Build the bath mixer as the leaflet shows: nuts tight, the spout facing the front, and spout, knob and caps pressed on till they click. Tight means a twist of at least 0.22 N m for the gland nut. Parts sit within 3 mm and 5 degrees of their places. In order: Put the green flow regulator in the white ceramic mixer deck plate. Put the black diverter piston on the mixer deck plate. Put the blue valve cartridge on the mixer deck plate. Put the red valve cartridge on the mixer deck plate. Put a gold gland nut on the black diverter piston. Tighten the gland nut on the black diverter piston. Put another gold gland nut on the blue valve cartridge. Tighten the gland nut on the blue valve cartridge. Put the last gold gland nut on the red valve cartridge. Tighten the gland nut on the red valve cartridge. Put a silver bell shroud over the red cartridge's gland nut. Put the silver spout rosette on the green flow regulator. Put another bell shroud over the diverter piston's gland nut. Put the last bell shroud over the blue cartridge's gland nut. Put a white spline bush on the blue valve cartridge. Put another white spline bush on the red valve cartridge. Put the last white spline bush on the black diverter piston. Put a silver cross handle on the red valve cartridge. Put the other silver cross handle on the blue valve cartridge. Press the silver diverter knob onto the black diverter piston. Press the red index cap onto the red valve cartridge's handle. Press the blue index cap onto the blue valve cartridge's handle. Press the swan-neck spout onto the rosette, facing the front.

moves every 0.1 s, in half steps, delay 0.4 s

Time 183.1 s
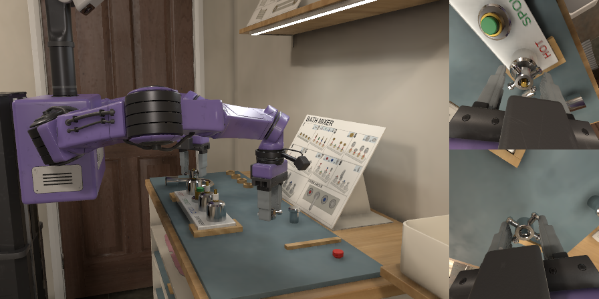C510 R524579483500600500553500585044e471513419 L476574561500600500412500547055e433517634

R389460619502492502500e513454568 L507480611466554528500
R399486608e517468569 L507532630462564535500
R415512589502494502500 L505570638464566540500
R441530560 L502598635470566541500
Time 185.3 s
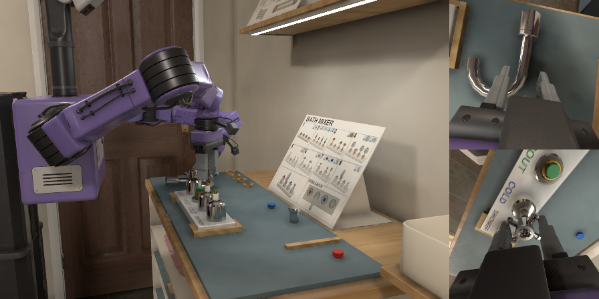C510 R488569520499600500547500588044e475500438 L475585607444582484472500596043e425531641

R500524500
R500524500
R500520500e506514501
R500516500e504510499
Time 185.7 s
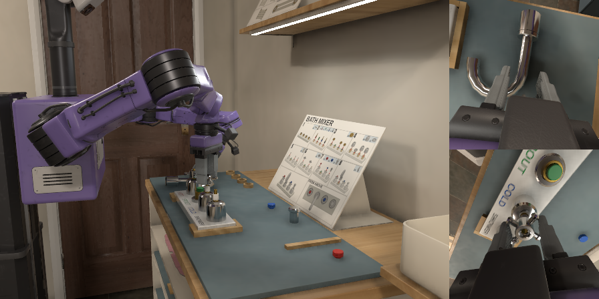C510 R488573520499600500548500588044e476501439 L475585607444582484472500596043e425531641

Re504510499
hold
hold
hold
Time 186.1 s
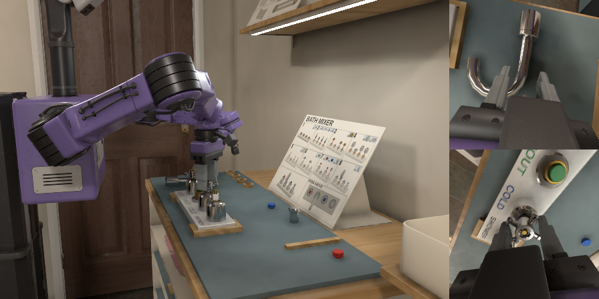C510 R488576520499600500548500588044e477503439 L475585607445582484472500596043e425531641

R500502498500500500512
hold
hold
hold
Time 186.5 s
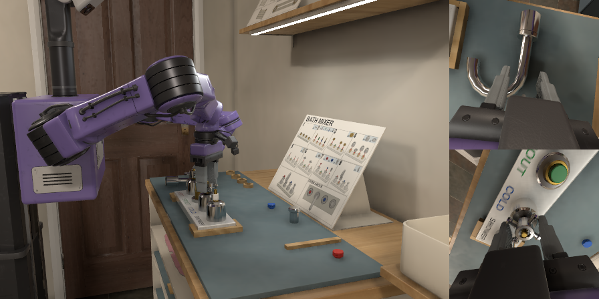C510 R488577520500600500548500588044e478503439 L475585607445582484472500596043e425531641

R498496500
R500486500
R500468500
R504434501500502500500
R511402498500504500500e476458495
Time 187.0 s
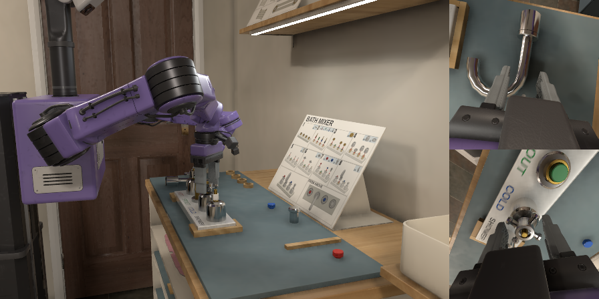C510 R488577520500600500548500588056e478504439 L475585607444582484472500596043e425531641

R532376492498508500500e473452495
R560370485498514500496e474456499
R598392479500524500500e484470507
R630428473500532500500e499488516
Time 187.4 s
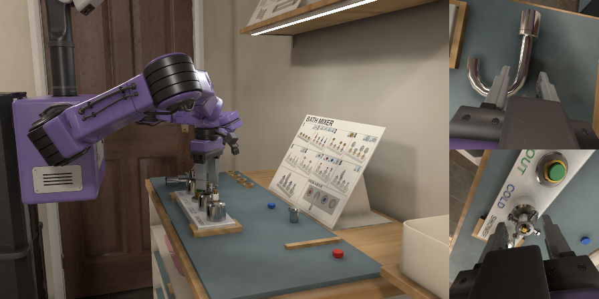C510 R488571520500600500549500587056e475499438 L475585607444582484472500596043e425531641

R653476467500538500500e515510525
R662516463498540500500e528528534
R660552464498538500500e535544540
R652580465498536498500e539556542
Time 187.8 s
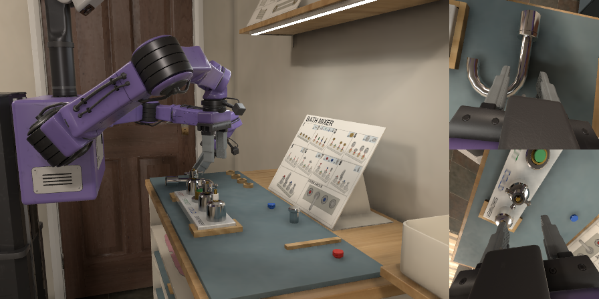C510 R501551518500600500558500581052e472494438 L474585607445582484472500596043e425531641

R637602468500534498500e540566545
R622620471498530498500e536574544
R598626477498524498500
R573624484498518498500
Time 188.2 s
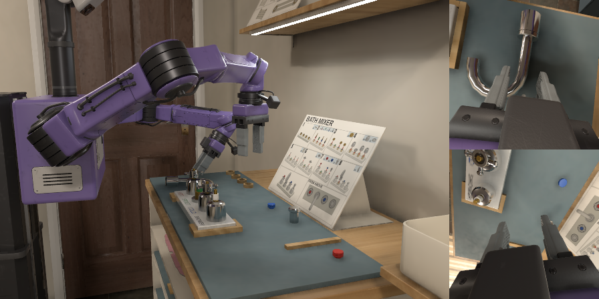C510 R527555512499600500574501567052e477500445 L475585607445582484472500596043e425531641

R545602490
R522576494501506496500
R509544498
hold
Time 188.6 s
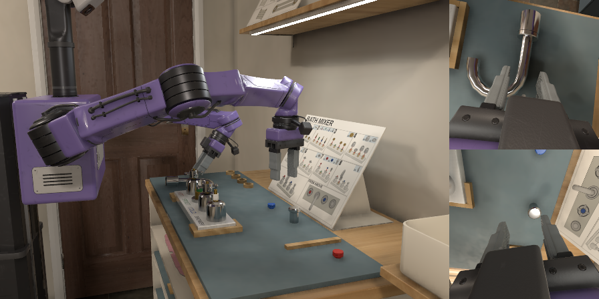C510 R543572508498600500582502557052e483511452 L475585607445582484472500596043e425531641

hold
hold
hold
hold
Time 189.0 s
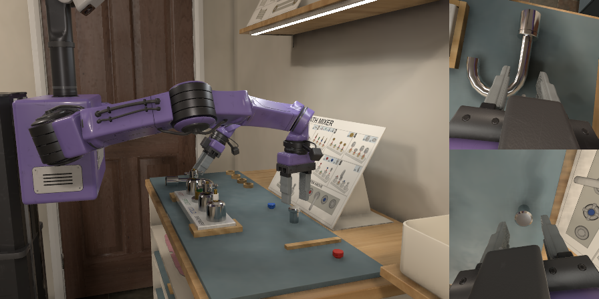C510 R547584507500600500585500553052e484516454 L475585607445582484472500596043e425531641

R498506500
R496514501
R496530501
R498538502
R498540500
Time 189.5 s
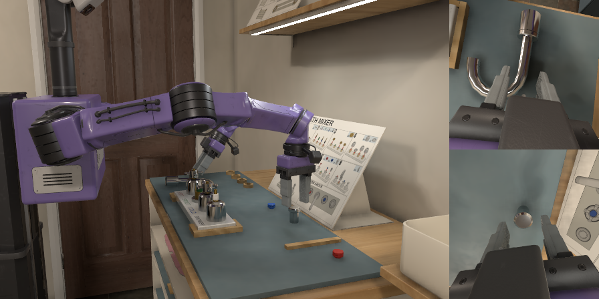C510 R547584508500600500585500553052e484516453 L475585607444582484472500596043e425531641

R498532500
hold
R500508500
hold
